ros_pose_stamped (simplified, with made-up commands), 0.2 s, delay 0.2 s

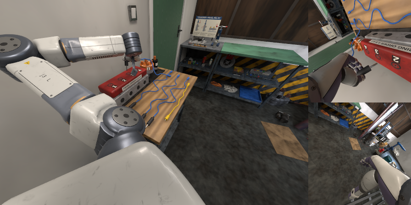R 574 -116 138, 0 0 -100, 100 0 0, 96, tips 15 -12 123, 21 106 124, 4 106 125, -13 107 122, -28 104 102. L 211 702 252, -43 83 -36, -89 -32 33, 15, tips 16 -33 125, 22 -62 126, 4 -62 126, -12 -56 122, -28 -56 109. Base. Head 64 43. Camera 86 74 482, 32 65 -69, 90 -44 0
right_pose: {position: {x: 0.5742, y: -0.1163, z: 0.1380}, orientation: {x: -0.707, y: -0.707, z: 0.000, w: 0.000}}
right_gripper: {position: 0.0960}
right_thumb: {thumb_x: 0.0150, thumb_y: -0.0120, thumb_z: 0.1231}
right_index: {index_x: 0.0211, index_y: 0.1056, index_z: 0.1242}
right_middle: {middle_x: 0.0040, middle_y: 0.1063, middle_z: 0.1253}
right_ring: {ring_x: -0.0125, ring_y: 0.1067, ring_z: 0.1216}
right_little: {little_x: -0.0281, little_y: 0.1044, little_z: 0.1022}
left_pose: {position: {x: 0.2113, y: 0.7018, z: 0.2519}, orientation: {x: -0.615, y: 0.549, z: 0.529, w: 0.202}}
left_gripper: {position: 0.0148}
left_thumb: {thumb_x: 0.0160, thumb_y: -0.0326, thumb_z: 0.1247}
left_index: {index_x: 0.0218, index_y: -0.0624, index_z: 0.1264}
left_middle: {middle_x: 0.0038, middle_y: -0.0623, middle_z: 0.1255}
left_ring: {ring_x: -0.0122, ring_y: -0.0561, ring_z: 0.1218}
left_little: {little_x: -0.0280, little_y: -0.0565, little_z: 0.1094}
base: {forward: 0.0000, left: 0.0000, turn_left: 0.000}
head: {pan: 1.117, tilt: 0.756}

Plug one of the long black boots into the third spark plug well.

right_pose: {position: {x: 0.5742, y: -0.1161, z: 0.1379}, orientation: {x: -0.707, y: -0.707, z: 0.000, w: 0.000}}
left_pose: {position: {x: 0.2157, y: 0.7334, z: 0.2433}, orientation: {x: -0.645, y: 0.425, z: 0.572, w: 0.275}}
left_gripper: {position: 0.0001}
left_thumb: {thumb_x: 0.0173, thumb_y: -0.0575, thumb_z: 0.1154}
left_index: {index_x: 0.0205, index_y: -0.0450, index_z: 0.1204}
left_middle: {middle_x: 0.0042, middle_y: -0.0540, middle_z: 0.1221}
left_ring: {ring_x: -0.0118, ring_y: -0.0529, ring_z: 0.1206}
left_little: {little_x: -0.0279, little_y: -0.0569, little_z: 0.1094}
base: {forward: -0.0001, left: 0.0001, turn_left: 0.000}
